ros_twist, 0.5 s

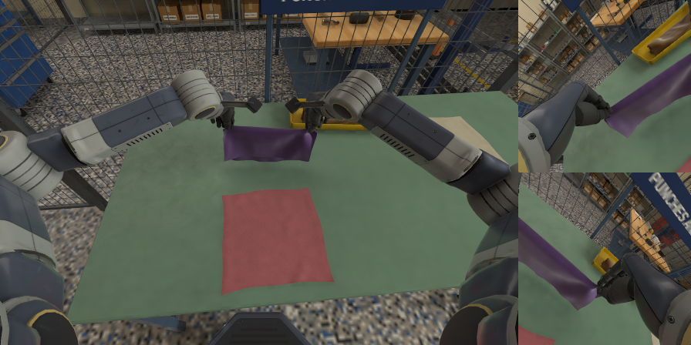R 607 -143 1021, 14 0 -99, 98 11 14, 0, tips 15 37 125, 20 50 126, 3 48 125, -13 47 122, -28 49 109. L 608 85 1022, 14 0 -99, -98 10 -14, 0, tips 13 -47 124, 22 -49 125, 0 -53 128, -12 -47 122, -27 -49 110. Base. Head 0 52. Camera 110 -1 1451, 61 0 -79, 0 -100 0

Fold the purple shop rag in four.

right_twist: {linear: {x: -0.013, y: -0.019, z: 0.012}, angular: {x: 0.00, y: -0.01, z: 0.00}}
right_gripper: {position: 0.000}
right_thumb: {thumb_x: 0.000, thumb_y: 0.000, thumb_z: 0.000}
right_index: {index_x: 0.000, index_y: 0.000, index_z: 0.000}
right_middle: {middle_x: 0.000, middle_y: 0.000, middle_z: 0.000}
right_ring: {ring_x: 0.000, ring_y: 0.000, ring_z: 0.000}
right_little: {little_x: 0.000, little_y: 0.000, little_z: 0.000}
left_twist: {linear: {x: -0.012, y: -0.019, z: 0.011}, angular: {x: 0.00, y: -0.02, z: 0.00}}
left_gripper: {position: 0.000}
left_thumb: {thumb_x: 0.000, thumb_y: 0.000, thumb_z: 0.000}
left_index: {index_x: 0.000, index_y: 0.000, index_z: 0.000}
left_middle: {middle_x: 0.000, middle_y: 0.000, middle_z: 0.000}
left_ring: {ring_x: 0.000, ring_y: 0.000, ring_z: 0.000}
left_little: {little_x: 0.000, little_y: 0.000, little_z: 0.000}
cmd_vel: {linear: {x: 0.000, y: 0.000}, angular: {z: 0.000}}
head: {pan: 0.00, tilt: 0.00}
